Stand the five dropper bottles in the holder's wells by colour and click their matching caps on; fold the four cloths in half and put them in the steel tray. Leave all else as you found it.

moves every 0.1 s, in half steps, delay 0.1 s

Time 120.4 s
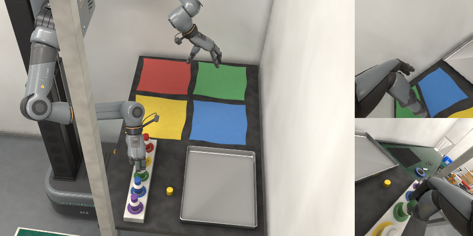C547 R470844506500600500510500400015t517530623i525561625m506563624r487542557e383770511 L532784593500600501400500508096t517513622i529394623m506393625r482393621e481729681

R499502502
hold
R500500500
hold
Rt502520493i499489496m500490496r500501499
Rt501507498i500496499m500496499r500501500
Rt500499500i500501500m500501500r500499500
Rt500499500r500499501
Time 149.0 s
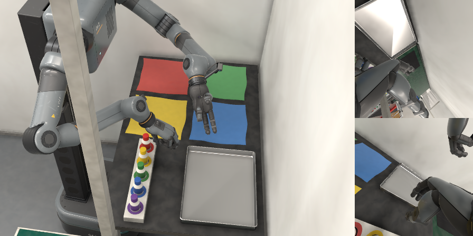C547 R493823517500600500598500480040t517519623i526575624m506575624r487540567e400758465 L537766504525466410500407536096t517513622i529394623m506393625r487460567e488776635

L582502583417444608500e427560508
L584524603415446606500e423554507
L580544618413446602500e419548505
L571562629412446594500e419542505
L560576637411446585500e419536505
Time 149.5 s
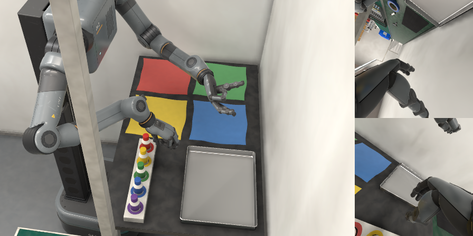C547 R493823517500600500598500480040t517519623i526575624m506575624r487540567e400758465 L562772533594482471526485595096t517513622i529394623m506393625r487460567e467789637

L548590645414444579500e419530502
L533598654409440573500e419524499
L517606652415440562500e425518501
L501600644422442550500
L487598638429444541500
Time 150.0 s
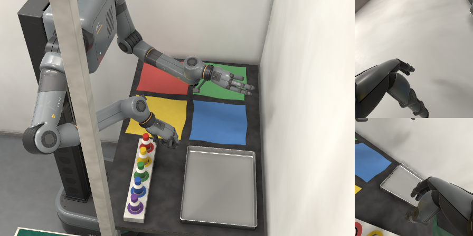C547 R493823517500600500598500480040t517519623i526575624m506575624r487540567e400758465 L572800575589545513461558571096t517513622i529394623m506393625r487460567e447796638

L476594629437444534500
L471586617443446526500e447504496
L465576605453452521500e456502501
L463566591462458516500e460500499
L466554575467462512500e468498495
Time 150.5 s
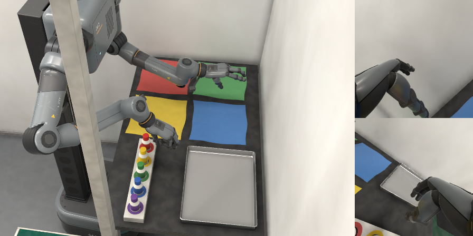C547 R493823517500600500598500480040t517519623i526575624m506575624r487540567e400758465 L563825608564575517423564506096t517513622i529394623m506393625r487460567e432797638

L471542559475470508500
L476530543483478505500
L484518526490486503500
L494508511496494502500
L499502502
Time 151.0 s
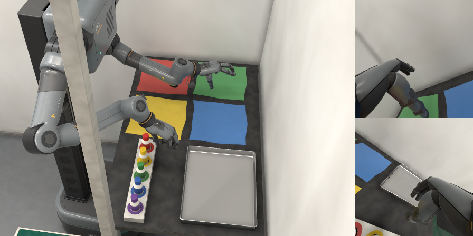C547 R493823517500600500598500480040t517519623i526575624m506575624r487540567e400758465 L557834621556582516421558478096t517513622i529394623m506393625r487460567e427796637

hold
hold
R506500505t500496500i500504500m500504500 L501498498500502503500t500497501i500503501m500503500e504500508
R514502514500498500500t500490500i501509500m500509500 L501498498499504504500t500492502i499508501m500509500e504500514
R525504523500496500500i501509500m500509500 L500498497499506507500t500488502i499511501m500512500e504500511
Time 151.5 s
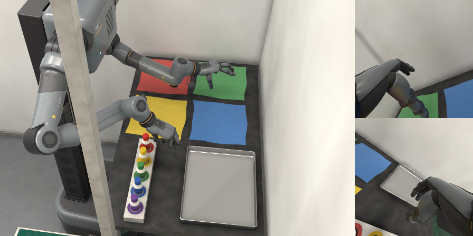C547 R495824518500600500598500480047t517515623i526579624m506579625r487540567e402760466 L556834621554583515420556478096t517510623i529398625m506396625r487460567e428796638

R536506529500494500500 L501500496501508511500t500490501i499512500m500512500e504500511
R547508540500494500500 L502498494502512514500t500489500i499511500m500512500e509500520
R557510548500492500500 L502498491499516517500t500490500i500505500m500510500e515500535
R562510554500492500500 L502498491499518520500t500496500i500505500m500505500e524498550
R566510558500490500500 L502500491498518522500t500496500i500504500m500503500e530494555
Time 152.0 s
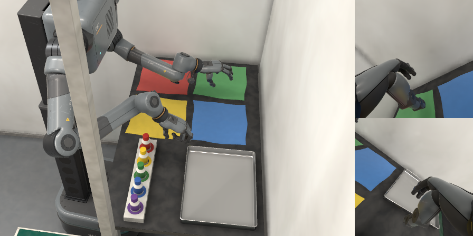C547 R508826529499600500599501487059t517509623i527585624m506585624r487540567e417770472 L556834619543590509411544489065t517494624i527412625m506413625r487460567e431796646

R568510559500490500500 L502500491498518522500i500501500e531492548
R569510558501490498500 L500498490500518523500t500490499i500504500m500505499r500500498
R568512556501490498500 L500498490500518523500t500499500i500501500m500501500r500500499
R568510556501492498500 L500498490499518520500t500496500i500504500m500503500
R566510558500492500500 L502498488499518520500t500503500i500499500m500498501r500500501
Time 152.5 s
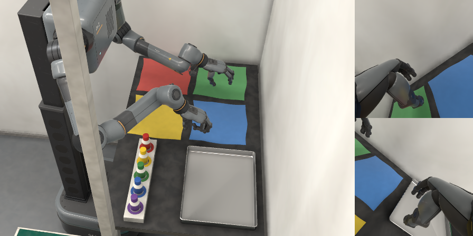C547 R528829545499600500600501496059t517509623i527585624m506585624r487540567e437777485 L556834616526597503403525505057t517489624i527416625m506416624r487460566e440794657

R566510558500490500500 L500498490500518523500
R563510556501490498500 L502498491499518520500m500498500
R555510549501492498500e553494542 L502498491499516517500
R549508541501494498500 L501498493499512517500
R541504535500494497500 L501498493499512514500
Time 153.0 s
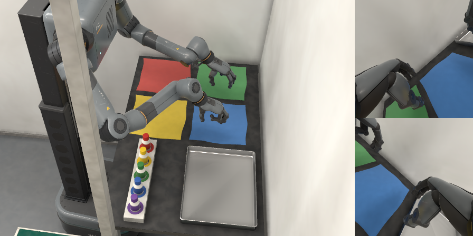C547 R545832560499600500600501504059t517509623i527585624m506585624r487540567e453777498 L556833614508600501402507520059t517491624i527415625m506415625r487460567e450790662

R533504529500494500500 L501500496500510510500
R527504524 L500500497501508508500
R519502515501498498500 L500498497499504507500
R511502509 L500498497499502504500
R506500505
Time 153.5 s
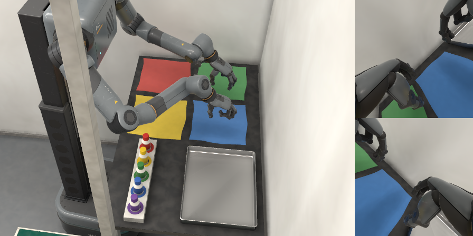C547 R551833565500600500600500507059t517509623i527585624m506585624r487540567e459776504 L556833613500600500403500526059t517491624i527415625m506415625r487460567e454789664

R502500501
L500500500
hold
hold
R498508499e501508498 L500508500e502508504
R498522499e501522498 L500522500e502522504
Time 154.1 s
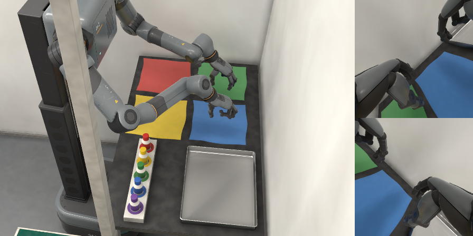C547 R551834565500600500600500507059t517509623i527585624m506585624r487540567e459776504 L556834613500600500403500526059t517491624i527415625m506415625r487460567e454789664

R500536500e500536500 L500536500e502536501
R502548501e500542503 L501548498e500542497
R500550500e500542503 L500550500e500542497
R500546500e499542502 L500546500e498540499
R500540500e500540500 L498540499e500540500
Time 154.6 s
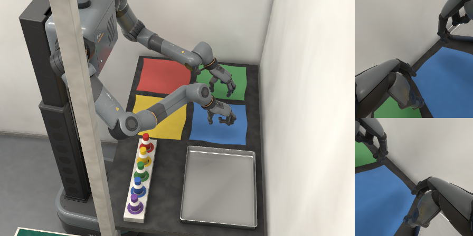C547 R551847565500600500600500507059t517509623i527585624m506585624r487540567e459787505 L556846613500600500403500526059t517491624i527415625m506415625r487460567e454800664

R500538500e500540500 L498538499e500540500
R498538499e500540500 L500538500e500540500
R500540500e500540500 L500540500e500540500
R500536500e501540498 L500536500e502540501
R500526500e502538497 L500526500e503540502
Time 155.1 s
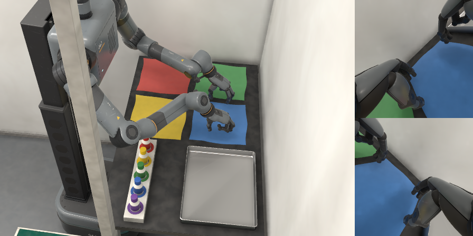C547 R551857566500600500600500507059t517509623i527585624m506585624r487540567e459798505 L556857613500600500403500526059t517491624i527415625m506415625r487460567e454811664

R500512500 L500512500e502524501
hold
hold
hold
hold
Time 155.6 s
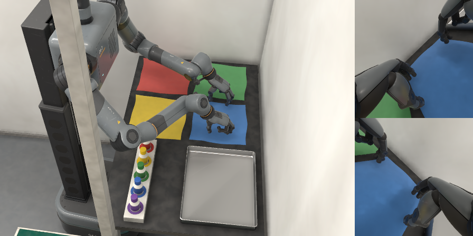C547 R551859566500600500600500507059t517509623i527585624m506585624r487540567e459801504 L556859613500600500403500526059t517491624i527415625m506415625r487460567e454814664

R500508500 L500508500
R498516499 L500516500
R498520499500498500500 L499520502500502500500
R500522500 L499522502
R500520500 L499520502
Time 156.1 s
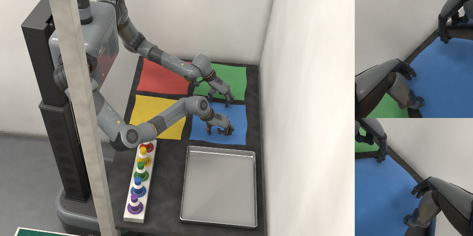C547 R551862565500600500600500508059t517509623i527585624m506585624r487540567e458802505 L556862613500600500404500527059t517491624i527415625m506415625r487460567e454815664

R499514502498500499500 L500514500
R500508500
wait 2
L500500500
hold
R498502499 L500504500
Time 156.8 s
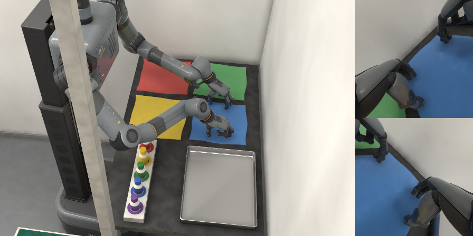C547 R551865565500600500600500508059t517509623i527585624m506585624r487540567e458803506 L556865613500600500404500527059t517491624i527415625m506415625r487460567e454815663

R498506499 L500506500
R500506500 L500506500
R499506502 L500506500
R500506500 L500506500
R500508500 L498506499
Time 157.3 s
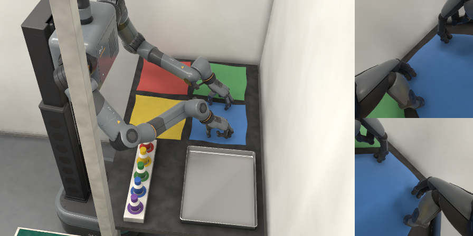C547 R551866565500600500600500508059t517509623i527585624m506585624r487540567e458803506 L556866613500600500404500527059t517491624i527415625m506415625r487460567e454815663

R500506500 L498506499
R500506500 L500508500
R500506500
R500508500 L498508499500500503500
hold
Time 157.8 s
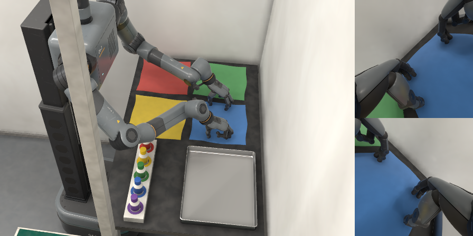C547 R551867565500600500600500508059t516509623i527585624m506585624r487540567e458803507 L556867613500600500404500527060t517491624i527415625m506415624r487460567e454815662

hold
Lt500501500
Lm500500501
Rm500501500
hold
Rt501504500i500497500m500498500 Lt500497500i500503500m500503501
Rt500506500i499494500m500495500 Lt500495500i500505500m500505500
L497510500
Ri500495500m500495500 Lt500495500i500505500m500505500
Rt501501500i500495500m500495500 Li500505500m500501500
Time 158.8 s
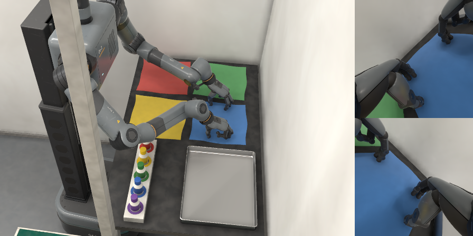C547 R551867566500600500600500508055t516509623i527579624m506582624r487540567e458803507 L556867613501600500404501527055t517489624i527419625m506416625r487460567e454815662

Ri500495500m500495500 L500510500i500505500
Ri500496500m500495500 Lt500495500i500505500
Ri500496500m500495500 Li499505500m500501500
Ri500496500m500495500 L499508502
Ri500496500m500495500 Lt500495500i499506500
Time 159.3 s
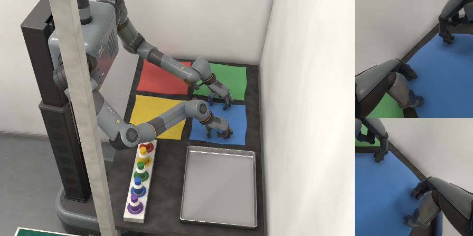C547 R551867566501600500600499508050t516508623i526572624m506578625r487540567e458803507 L556867613500600500404500527051t516487624i526423625m506416624r487460567e454815662

R500510497i500496501m500499500 Lt500495500i500501500
Ri500496500
Ri500495500 L497510500t500496500m500499500
R498508499i499493500 Lt500495500
Rt501507500i500496499m500497499
R498510499t501518499i499490497m500492498r500500498
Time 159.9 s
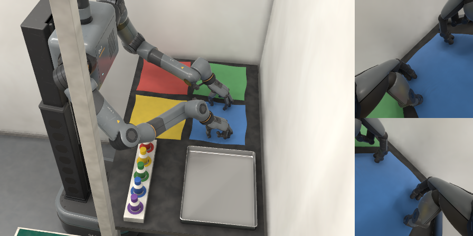C547 R552867566501600500600499508046t517510623i526569626m506577625r487540567e458803507 L556867613500600500404500527049t516484624i526423625m506416624r487460567e454815662

Rt502528496i499485496m500487497r500500497 L500508500
R500510497t502530495i499486496m500487497 Lt500495499
Rt503528494i499490497m500489497r500500497 Lt501495499
Rt502519495i499491498m500491498r500500497
R503504500500500500500t499491504i500505504m500503504r500500503 L500510500t500497500
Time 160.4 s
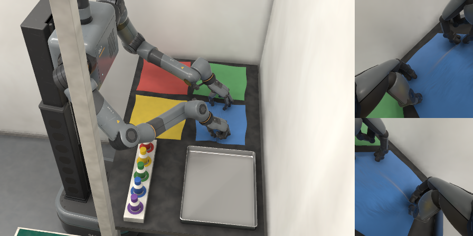C547 R551868565500600500600500508002t518537620i524553621m506560620r487540562e458803507 L556867613500600500404500527043t517480623i526424625m506416624r487460567e454815662

Rt499487504i501510503m500502504 Lt500497500
R501506498m500501503 L499508502
R501510498m500497501 Lt500497500
Rm500496501
Ri500503501m500496501 L499510502t500497500
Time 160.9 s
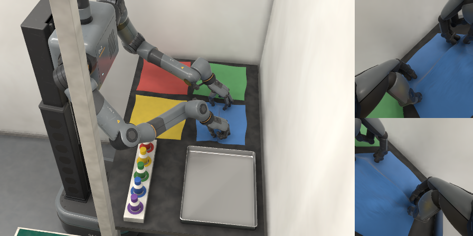C547 R552867566501600500600499508013t518531622i525562624m506559624r487540566e458803507 L556867613500600500404500527043t517479624i526423625m506416624r487460567e454815662

Rm500496500 Lt500496500
Rt500504500i500499500m500498499
Rt501516496i499493498m500493496r500500498 L500508500
R497510498t502525492i499488496m500489494r500500497 Lt500496500
Rt503525491i499487496m500490495 Lt500496500
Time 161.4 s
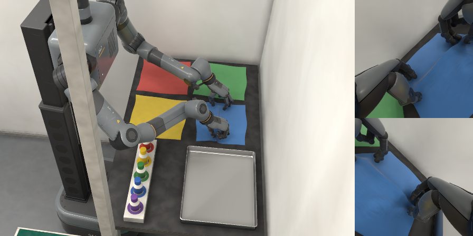C547 R551867566501600500600499508000t518540620i525559623m506553622r487541565e458803507 L556867613500600500404500527043t517478624i526423625m506415624r487460567e454815662

Ri499490497m500493497r500500497
Rm500492497r500500497 Lt500496499i500504499m500502500
R497508498t502516493i499490496m500491496 Lt501485496i499509498m500507499r500500498
R498510499t502517493m500490496r500500497 Lt502475493i499513497m500512498r500500497
Ri499489496 Lt503474492i499512498m500514498
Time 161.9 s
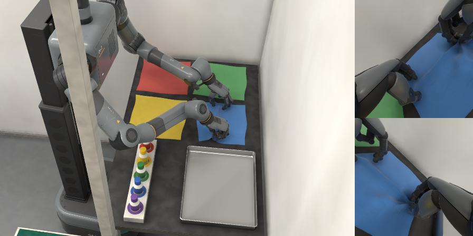C547 R551867566501600500600499508000t518541620i525558623m506553622r487541561e458803507 L556867613500600500404500527032t517471622i526429624m506417624r487460566e454815662

Rt502518493r500501497 Lt502482494i499509498m500513498r500500497
Rm500490495 L499506502i499507499m500510499r500500497
Rt503519492i499489496r500501498 L499506502t500494499i499507499m500508499
Rm500489495r500501498 L499508502t500494498i499509498m500506499r500500497
Lt501492497i499510498m500505499
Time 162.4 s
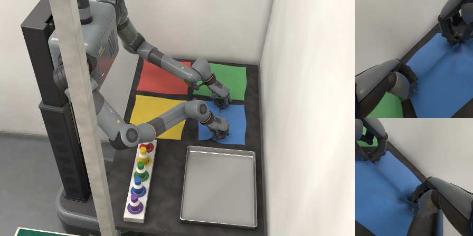C547 R552867566501600500600499508000t517541621i524557623m506552623r487542557e458803507 L556867613500600500404500527000t519452617i525438623m506435622r487459561e454815662

Ri499489496r500501499 Lt501491496i499511497m500504499r500500497
Rt503519492 Lt501490496r500499497
Li499512497m500503500
R497510498i499489496 Lt501489496
Rm500489494 Li499513497m500502500r500499499
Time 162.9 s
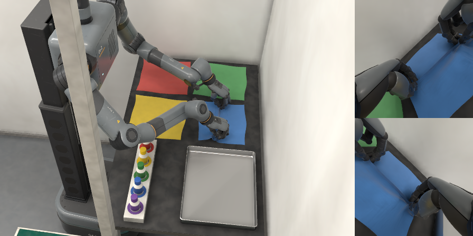C547 R552867566501600500600499508000t517541621i524556623m506552623r486543556e458803507 L556867613501600500404501527000t519451618i525438624m506440621r487458557e454815662

Rt503520491m500488494 Lt501488495i499514496m500502500
Ri499488496 L499510502t501487494i499515495m500502499r500499499
Lm500502499
L499508502t501486494i499516495
Rt503521491m500488494 Lm500501500
Ri499488495
L499510502t501486493m500502500
Li499517494
Lt501485493
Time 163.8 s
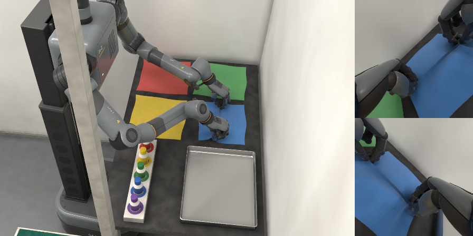C547 R552867566501600500600499508000t517541622i524555624m506551624r486543556e458803507 L556867613500600500404500527000t519450620i525437625m506443620r486457556e454815662

L499508502
R497510498
Li498518494m500501500
L499510502
Lm500502500
Li498519494
L499508502t502485492
hold
Lt502484492m500502499
L498510503i498519493
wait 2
Lt503484492
L498508503
R497506498 L498506503
R497502498 L498500503t503484492
R497496498 L498496503i498520493
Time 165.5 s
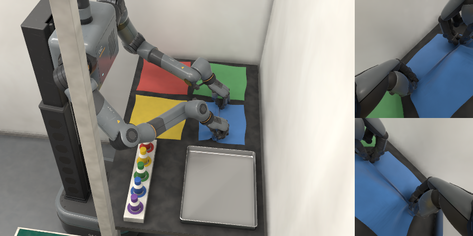C547 R552867566501600500600499508000t517541622i524555624m506551624r486543556e458803507 L556866613500600500404500527000t517449620i525438626m506445621r486457556e454815663

R497490498 L499490502
R500484497m500487493 L499482502t504484492m500503499
R500482497 L500480500
R501480498t503522490 L502480501
R501478498 L502478501t504483491m500504498
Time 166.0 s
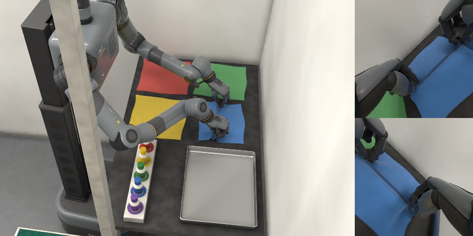C547 R551864566500600500600500508000t517541622i524555624m506551624r486543556e458803506 L556863613500600500404500527000t516449620i525439626m506444621r486457556e454815663

R500476500 L499476502
R498478499 L499478502
R500482497 L500482500
R500488497 L500488500
R501494498
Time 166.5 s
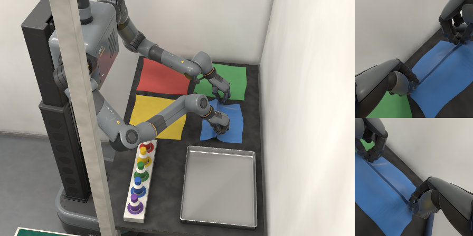C547 R551858566500600500600500508000t517541622i524555624m506551624r486543556e458802504 L556857613500600500404500527000t516449620i525440626m506444622r486457556e455814664

hold
L502500501
R498502499
hold
R498500499 L499498502
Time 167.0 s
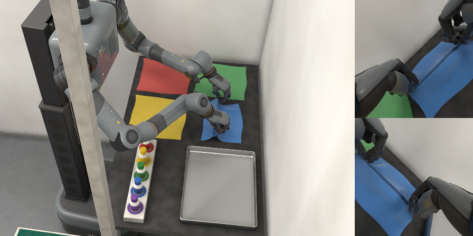C547 R551857566500600500600500508000t517541622i524555624m506551624r486543556e458802504 L556857613499600500404500527000t515449620i525440626m506443622r486457556e455814664

R498494499 L499492502
R500486500 L500486500
R500476500 L500478500
R500468500 L500472500
R500462500 L500464500
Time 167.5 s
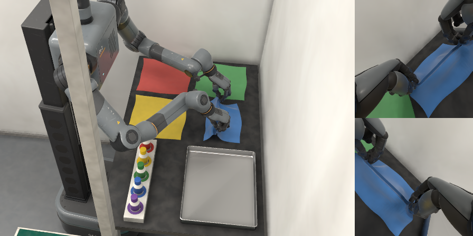C547 R551853566500600500600500508000t517541622i524555624m506551624r486543556e459801503 L556852613500600500404500527000t515449620i525440626m506443622r486457556e456814665

R500456500e510486487 L500456500
R499454502e512484489 L498454499
R500454500 L498454499
R500454500i499488495 L500454500
R500456500 L500456500
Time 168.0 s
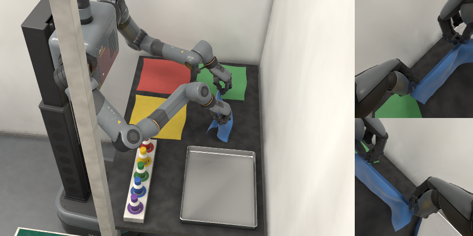C547 R551840566500600500600500508000t517541622i524555624m506551624r486543556e461797501 L556839612500600500404500527000t515449620i525440626m506443622r486457556e458812666

R500462500 L500462500
R498468499 L500466500
R498472499 L500472500
R500478500 L499478502
R500484500 L499484502
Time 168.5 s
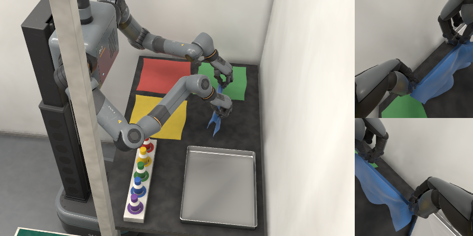C547 R551832566500600500600500508000t517541622i524555624m506551624r486543556e463795500 L556831612500600500404500527000t515449620i525440626m506443622r486457556e461811666

R500490500 L502490501
hold
hold
hold
hold
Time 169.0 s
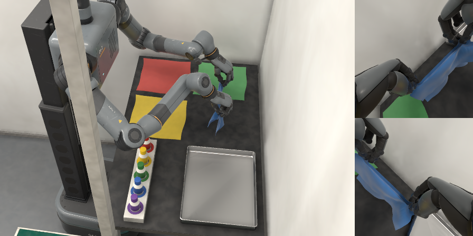C547 R551830566500600500600500508000t517541622i524555624m506551624r486543556e463795500 L556830613499600500404499527000t515449620i525440626m506443622r486457556e462811666

hold
hold
hold
hold
hold
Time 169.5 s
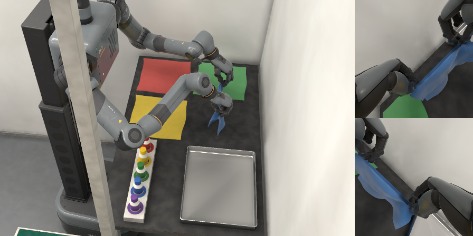C547 R551830566500600500600500508000t517541622i524555624m506551624r486543556e463795500 L556830613499600500404500527000t515449620i525440626m506443622r486457556e462811666

hold
hold
hold
hold
hold
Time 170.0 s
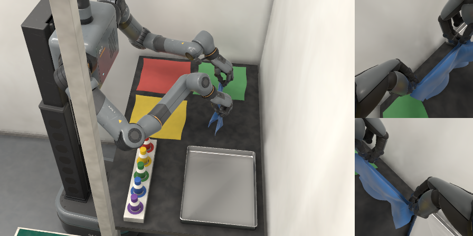C547 R551830566500600500600500508000t517541622i524555624m506551624r486543556e463795500 L556830613499600500404500527000t515449620i525440626m506443622r486457556e462811666

hold
hold
hold
hold
hold
